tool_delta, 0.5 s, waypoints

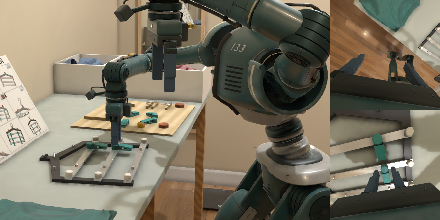R -143 507 1614, 0 100 0, 8 0 100, 34. L 0 210 1069, 0 100 0, -20 0 98, 110. Base. Camera 556, 0 25 97, 100 -2 0

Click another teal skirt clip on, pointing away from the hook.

R494529484500500468505 L500500500 B500500500
